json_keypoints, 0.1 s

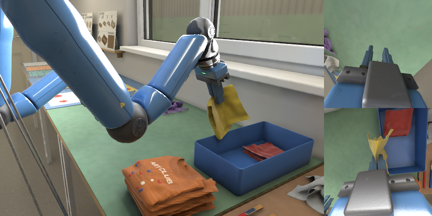R 608 -125 980, 40 3 -91, 1 -100 -2, 6. L 362 281 847, 34 0 -94, -94 0 -34, 30. Base. Camera 41 -688 1209, 51 80 -32, 84 -54 0
{"right": {"points": [559.9, -127.6, 1089.9, 608.3, -111.4, 980.5, 608.5, -137.8, 979.9]}, "left": {"points": [321.9, 281.9, 959.6, 339.0, 281.4, 838.2, 386.0, 281.4, 855.1]}, "base": [0.0, 0.0, 0.000]}

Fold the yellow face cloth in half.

{"right": {"points": [561.6, -103.3, 1087.1, 609.9, -88.6, 977.6, 610.1, -112.6, 977.1]}, "left": {"points": [321.8, 281.9, 959.6, 338.9, 281.4, 838.2, 385.9, 281.4, 855.1]}, "base": [-0.1, 0.0, 0.000]}
